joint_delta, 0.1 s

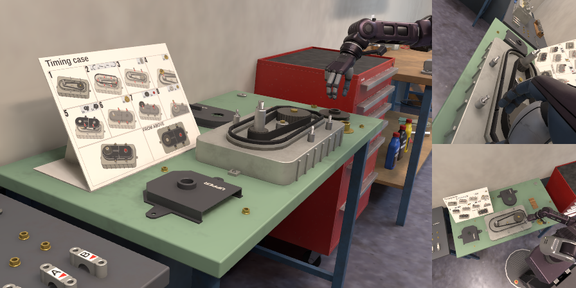R joints -12 54 -10 122 68 -59 -34, 330 -201 152, -1 2 -100, 51 86 1, 48, tips 13 10 104, 20 70 105, 6 70 105, -8 34 52, -18 33 47. Torso joints 883. Base. Camera 314 1218 455, 24 -91 -33, -96 -28 7

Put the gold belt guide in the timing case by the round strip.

R421534561422600550361501t500500500i500500500m500501500r500500502l500501502 B500500500
